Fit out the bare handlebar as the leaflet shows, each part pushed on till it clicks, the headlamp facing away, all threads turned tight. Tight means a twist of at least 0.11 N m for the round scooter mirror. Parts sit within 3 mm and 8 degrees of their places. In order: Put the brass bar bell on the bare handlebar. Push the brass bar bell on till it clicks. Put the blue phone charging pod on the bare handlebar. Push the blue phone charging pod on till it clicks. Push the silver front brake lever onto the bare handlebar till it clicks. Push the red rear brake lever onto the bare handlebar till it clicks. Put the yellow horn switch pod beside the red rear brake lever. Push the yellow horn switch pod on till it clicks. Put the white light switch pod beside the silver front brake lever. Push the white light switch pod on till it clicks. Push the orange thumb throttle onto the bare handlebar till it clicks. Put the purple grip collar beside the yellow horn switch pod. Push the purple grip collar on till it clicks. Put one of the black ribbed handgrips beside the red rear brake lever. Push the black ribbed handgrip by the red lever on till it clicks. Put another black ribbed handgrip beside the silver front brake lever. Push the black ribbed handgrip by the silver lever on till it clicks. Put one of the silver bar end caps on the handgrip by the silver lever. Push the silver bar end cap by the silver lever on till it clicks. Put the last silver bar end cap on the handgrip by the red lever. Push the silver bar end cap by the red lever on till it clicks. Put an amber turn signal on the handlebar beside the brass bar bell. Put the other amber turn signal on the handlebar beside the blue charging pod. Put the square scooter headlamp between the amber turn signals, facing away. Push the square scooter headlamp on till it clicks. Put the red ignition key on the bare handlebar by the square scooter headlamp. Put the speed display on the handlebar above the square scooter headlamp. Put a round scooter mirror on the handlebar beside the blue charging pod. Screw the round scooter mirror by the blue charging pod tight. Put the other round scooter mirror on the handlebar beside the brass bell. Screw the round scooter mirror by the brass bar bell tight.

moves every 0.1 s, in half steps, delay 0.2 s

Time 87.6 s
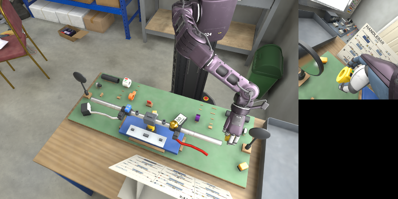C553 R575679332500600500460500408040t513513605i520565605m506566605r492534547l482535543e534612395

R484498488
R492498498
hold
R501498503
hold
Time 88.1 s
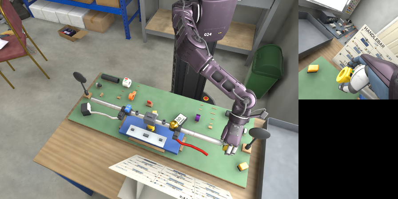C553 R570678324500600500461500408040t513513605i520565605m506566605r491535547l482535543e534616395

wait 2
R497498505501502503500
R494498508502502505500
R492498507
R495498506
R495498506
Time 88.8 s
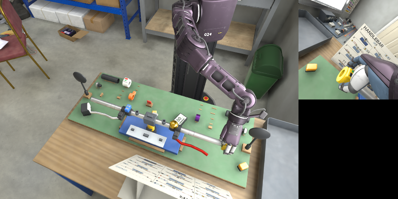C553 R568678325498600500460500408040t513513605i520565605m506566605r491535547l482535543e534616395

R495498506
R493496506
R493498506
R496498505
hold
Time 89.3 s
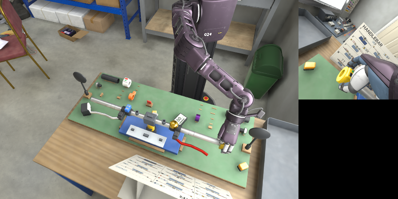C553 R566678325498600500460500408040t513513605i520565605m506566605r491535547l482535543e531615395

hold
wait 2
R473498516t505542483i498477494m499478492r500501500
R442498530t506546478i498474492m499475490
R412498540t506547478
R402498544e400476528
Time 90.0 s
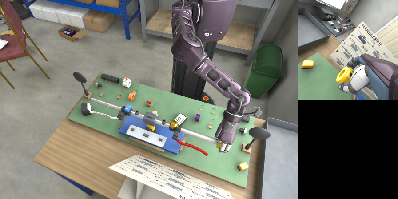C553 R563678327498600500460499408040t513513605i520565605m506566605r491535547l482535543e529614395

R396498546e400478534
R401498546t506547477e407484538
R412498540
R426498536
R449498524502494501500e443510531
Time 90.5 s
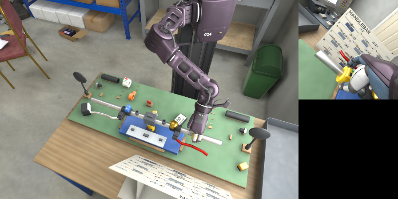C553 R536677338498600500460499408039t513513605i522565605m507565605r491536547l482535543e500609404

R468498516502490501500e455516525
R480500510500488500500
R480500510500488500500
R477500511502490501500
R476500513501492503500
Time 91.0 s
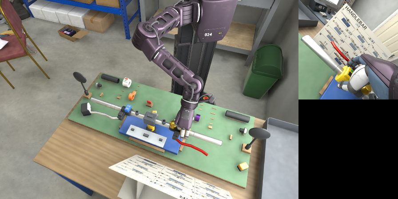C553 R529677341498600500466500406039t518514605i522566605m507565605r491536547l482535543e491611409

R477500511
hold
hold
hold
R494500504502512501500t496541482i495475494m497478492
R505500498502522501500t495538485i495477495m497480493
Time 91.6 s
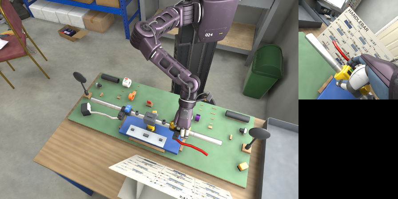C553 R528677342498600500473499404039t523515604i523567605m508565605r491536547l482535543e488611411

R511500496500522500500t495536487i496479495m497481494
R511500496500516500500t497534488i497480496m497482494
R508498497t500533489i497481496m498483495
Rt502533489i497482496
Rt504533490i497483497m498484495
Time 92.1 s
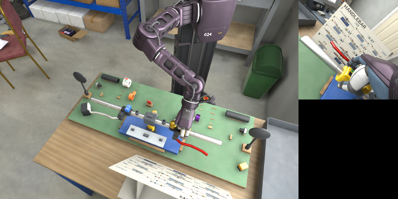C553 R530677341498600501461500408040t516513605i521566605m506565605r491536547l482535543e493611408

R504498502499502502500t505532490i498484497
hold
Rt506532490
hold
Rt507531490
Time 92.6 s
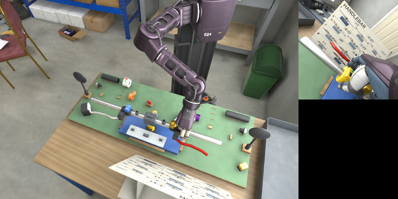C553 R530677341497600501460500408040t515513605i520566605m505565605r491536547l482535543e494611407

hold
R502498501
R501498503503500499500
Rt508531490i498484497m500485495
R501498503502500501500
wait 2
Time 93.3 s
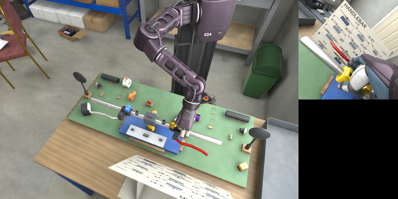C553 R530677341498600502461501408040t517513604i520566605m505565605r491536547l482535543e494611407

Rt506524494i498488498m499488497
Rt502509499i499496500m500496499
Rt500499500i500501500m500501500
Rt500497500i500503500m500503500
Rt501495500i500505500m500505500
Rt499490500i500509500m500509500r500500503l500499503
Rt497494500i500506500m500506500r500499503
Rt496498500i500501500m499502500r500498506l501499505
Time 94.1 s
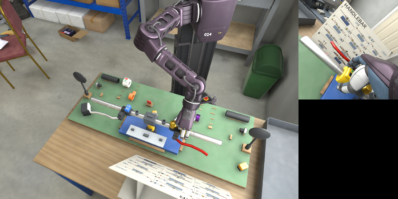C553 R530677341497600502461501408049t517508605i520570606m506570605r491536547l482535543e494611407

R504500502500498500500r500500503l501499502
R514500498498488499500r500500503l500500501
R526498492497480496500t499501500r500500502l500500501
R532498489497474496500l500500502
R530500488497476496500r500500502
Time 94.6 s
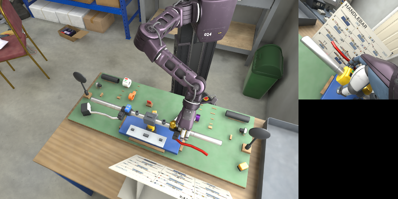C553 R531678341498600501465501406056t513505605i520573606m505574605r491535553l482533547e494612407

R520500494496484498500
Rr500500501l500500501
hold
hold
Rl501500501
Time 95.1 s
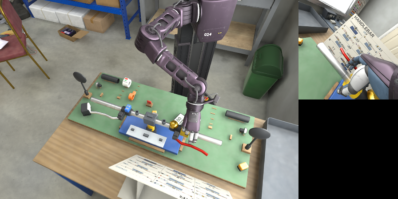C553 R536678338500600499479499402056t513505605i520573606m505574605r491534555l482533549e494612407

Rt500511500i500490500m500488500
hold
R501498503t500511500i500490500m500488500
Rt500510500i500494500
Rt500505500i500494500m500495500
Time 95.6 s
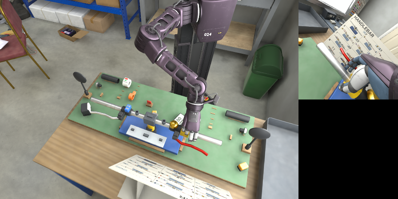C553 R536678338500600499479499402035t513515605i520564606m505562605r491534555l482533550e494612407

Rt500504500i500494500m500495500
Rt500502499i500497499m500498499
Rt500507498i499495499m500496499r500500499l500500499
R501498503t501512497i499494498m500495498r500500497l500500498
Rt501511497i499493498m500495498
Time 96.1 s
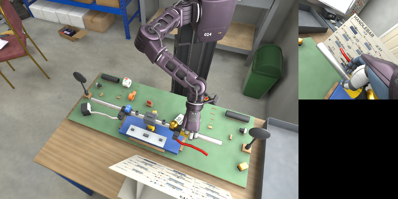C553 R536678338500600499479499402022t513522604i520557605m505556605r492534555l482533550e494612407

R499498502m500496499l501500498
R498498504r500500498l501500498
R492498507500492500500r500500498e489494508
R481498511500476500500r500500498l500500498
R470498517500478500500t499509498r500500498l500500498
R463498518500498500500t496509498i499492499r500500498
